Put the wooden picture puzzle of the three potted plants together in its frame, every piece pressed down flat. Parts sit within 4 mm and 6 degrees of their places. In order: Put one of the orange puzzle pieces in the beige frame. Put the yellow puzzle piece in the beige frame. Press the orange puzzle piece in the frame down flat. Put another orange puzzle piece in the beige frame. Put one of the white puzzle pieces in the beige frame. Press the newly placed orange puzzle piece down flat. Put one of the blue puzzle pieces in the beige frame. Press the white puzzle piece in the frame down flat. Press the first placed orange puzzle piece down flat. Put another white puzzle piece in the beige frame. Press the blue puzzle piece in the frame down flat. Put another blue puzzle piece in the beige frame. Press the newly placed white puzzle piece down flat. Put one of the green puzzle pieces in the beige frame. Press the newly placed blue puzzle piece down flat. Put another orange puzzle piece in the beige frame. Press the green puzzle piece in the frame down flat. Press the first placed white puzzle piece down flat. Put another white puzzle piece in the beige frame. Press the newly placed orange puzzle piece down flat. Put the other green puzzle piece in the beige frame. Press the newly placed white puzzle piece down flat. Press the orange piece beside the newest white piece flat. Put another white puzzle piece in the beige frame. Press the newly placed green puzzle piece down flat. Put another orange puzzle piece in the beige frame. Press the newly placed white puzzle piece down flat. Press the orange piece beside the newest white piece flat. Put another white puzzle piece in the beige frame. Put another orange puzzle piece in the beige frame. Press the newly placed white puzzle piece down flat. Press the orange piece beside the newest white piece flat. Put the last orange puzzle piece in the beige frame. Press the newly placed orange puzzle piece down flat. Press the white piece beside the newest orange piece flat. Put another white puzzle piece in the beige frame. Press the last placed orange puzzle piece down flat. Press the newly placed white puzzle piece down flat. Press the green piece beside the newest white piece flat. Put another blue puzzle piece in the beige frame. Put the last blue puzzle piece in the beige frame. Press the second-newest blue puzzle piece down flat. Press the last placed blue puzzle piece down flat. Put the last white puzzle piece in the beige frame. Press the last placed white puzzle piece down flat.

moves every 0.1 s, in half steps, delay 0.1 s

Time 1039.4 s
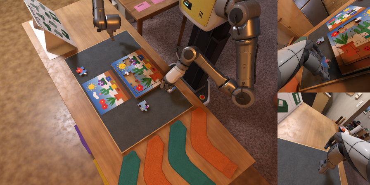C561 R454743493500600500475500597030t514519622i516582624m507547580r489544571e450644535 L540751404499600499574501568026t515479622i517422624m507452569r489454561e630724374

R499498498500496500500 L491494500500504500500t500487497
R492500488500486500500 L462488496501512502500t500487497m500500499
R480504474500472500500 L434484493504522503500t500487497
R468508458500458500500 L414490494504536503500t500487497r500499499
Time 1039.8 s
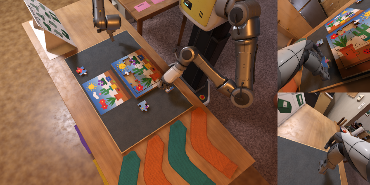C561 R452743491500600500468500595030t514519622i516582624m507547580r489544571e450644534 L535750403498600500577501564026t515479622i517422624m507451568r489454561e628723372

R457510445498444501500 L417494504504548503500t500487497
R451510437498434501500 L439496522504556503500t500487497e466456459
R449508434498428501500 L462496535504558503500t500487497e478454460
R448508432499428503500 L469496540504560503500t500487497e478456464
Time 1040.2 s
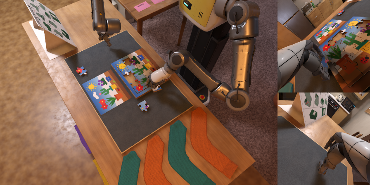C561 R443746480501600500434500575030t514519622i516582624m507547580r489544571e451643528 L520749406499600503594500534026t515479622i517422624m507451568r489453560e618717365

R445510431499428503500 L469498540503562501500t500487497
R444512432498426501500 L467498541501562502500t500487497
R444510432498426501500 L462498539501562502500t500487497
R445510431496426502500 L451498536503562501500t500487497
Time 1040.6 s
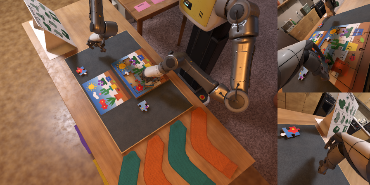C561 R432749466501600501405500533030t514519622i516582624m507547580r489544571e451642523 L513749414500600503600501492026t515479622i517422624m507451568r489453560e611709359

R445508431496428502500 L441496530503562501500t500487497
R445506431496428502500e501504493 L437496527503560501500t500487497
R444502432496426502500 L436496528502560499500t500487497
R446500433496426502500 L436496528502560499500t500487497
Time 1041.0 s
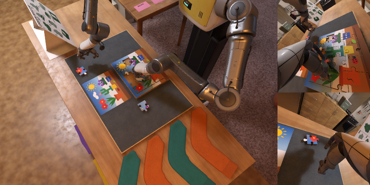C561 R420751451500600501402500482030t514519622i516582624m507547580r489544571e451643522 L501749420501600503587500451026t515479622i517422624m507451568r489453560e596698354

R450500440496434502500 L441496525501556502500t500487497
R459502449496446500500 L450496521501546502500t500487497
R470504462496458500500 L465498515501534502500t500487497
R481510476496472502500 L479500511502522499500t500487497
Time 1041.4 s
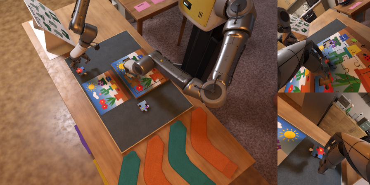C561 R411752439500600501418501442030t514519622i516582624m507547580r489544571e452646519 L489749424503600503564500423026t515479622i517422624m507451568r489453560e577686354

R489514487496486502500 L490504507502512499500t500487497
R497514495496494502500 L497506504t500487497
R502510499 L503506501t500487497
Lt500487497
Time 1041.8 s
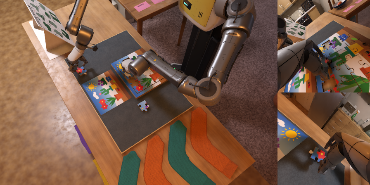C561 R408755437499600500424500434030t514519622i516582624m507547580r489544571e452651519 L487751425503600503558501419026t515479622i517422624m507451568r489453560e571684356

L503500501t500487497
Lt500487497
Lt500487497
Lt500487497
Lt500487497
R505498502 Lt499487497
Lt499487497
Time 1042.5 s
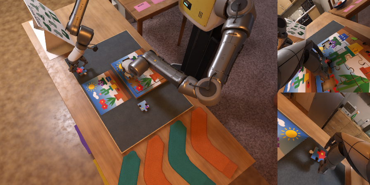C561 R408755437499600499424499435030t514519622i516582624m507547580r489544571e452652519 L487751425503600503558501419026t515479622i517422624m507451568r489453560e572685356

Lt499487497
Lt499487497
Lt499487497
Lt499487497
R505504502500502500500 L503500501500502500500t499487497
R505510502 L503500501501502497500t499487497
R505514502 L503502501t499487497
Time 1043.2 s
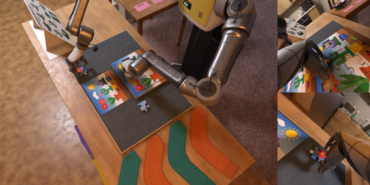C561 R408756437499600499424499435030t514519622i516582624m507547580r489544571e452652518 L487751425503600503558501418026t515479622i517422624m507451568r489453560e571685356

R504512503 L503502501501500497500t499487497
L503504501t499487497
R504500500 L503506501t499487497
L504508503t499487497
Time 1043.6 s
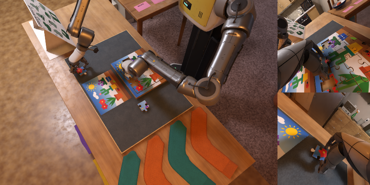C561 R408758437499600499424499435030t514519622i516582624m507547580r489544571e452653518 L487752425505600504558500418026t515479622i517422624m507451568r489453560e571685356

L503506501t499487497
Lt499487497
L503500501t499487497
Lt499487497
Lt499487497
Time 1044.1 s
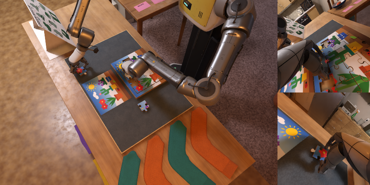C561 R408758437499600499424499435030t514519622i516582624m507547580r489544571e452654518 L487754425505600504558500418026t515479622i517422624m507451568r489453560e571685357

Rt500501500i500498500 Lt499490498i502511497
Rt501505500i501495500 Lt500496499i501504499
Ri501495500 Lt500501500i500499500
hold
Rt500501500i500496499 Lt500501500i499498500
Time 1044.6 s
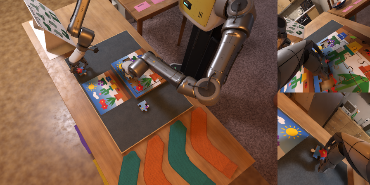C561 R408758437499600499424499435025t515521622i517579624m507547580r489544571e452653518 L488754425505600504558500418027t515479622i517422624m507451568r489453560e571686357

Rt500503499i501495498m500500498r500500498 Lt499503501i499496500m500501504r500502503
Rt500504499i501494498m500500497r500500497 Lt499502500m500501506r500501505
Rt501506499m500500496r500500497 Lm500500506r500501506
Rt500507499i500494499m500500497r500500497 Lt500500499m500500507r500501506
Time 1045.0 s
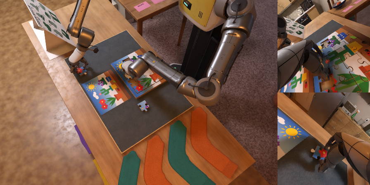C561 R408758437499600499424499435026t515521622i517578623m507547577r489544569e452653518 L487754425505600504558500418030t514482623i517418624m507453572r489454564e571686357

R504496503i501493499m500500497r500500497 L504492498m500500506r500501505
R504492503t501508499i501492498m500500497r500501497 L503486492r500502504
R504484503t501509498i502490497m500500497 L505488479496498506500m500500502
R504474500t501510498m500501497r500501498 L509494469493498513500
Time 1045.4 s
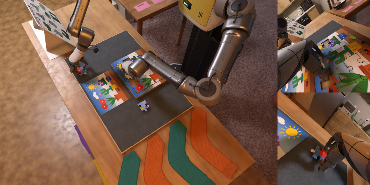C561 R408757437499600499424499435026t515521622i517578624m507547573r489545565e452653518 L488752424505600504558500418030t514481622i516418624m507453579r489456570e571685356

R504462500t501511498i501489497r500501498 L511504472r500500501
R504456500t501512497i501488496m500501498r500501498 L508510485
R503468501t501513497i501487496m500500498r500501498 L504514494
L502510499
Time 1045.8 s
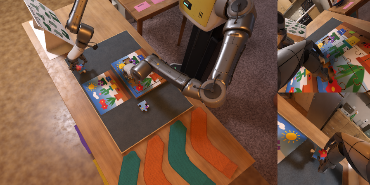C561 R408750437499600499424499435026t515521622i517578624m507548570r489546562e451649520 L489753419500600501558501419030t514481622i516418624m507453580r489457571e576685354

L501506502
hold
hold
R513494500496510497500t501513497m500501499r499500499 L503492501
R523492497494524496500 L504482498i500499500
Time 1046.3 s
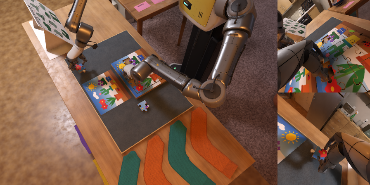C561 R408750437499600499424499435026t515521622i517578624m507548569r489546561e451648520 L489754419500600501558501419030t514481622i517418623m507453580r489457571e576686354

R540492491494540496500 L511478490498494501500
R554494487494554496500 L521480480498486501500
R564496481495568498500e513494437 L538488465500476500500
R570496478498576501500 L553494449500468500500
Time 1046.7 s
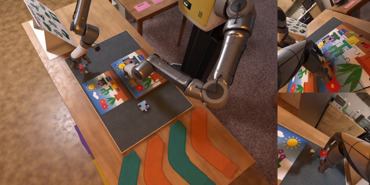C561 R415749435502600494410499456026t515521622i517578624m507549568r488546560e452644516 L490751417500600500562500421031t514481622i516417623m507453580r489457571e579684353

R575498476501578502500 L564496436500460500500
R575498476503580501500 L568492430500456500500
R574498478503580501500 L570488429500454500500
R572500479502580499500 L570486429500454500500
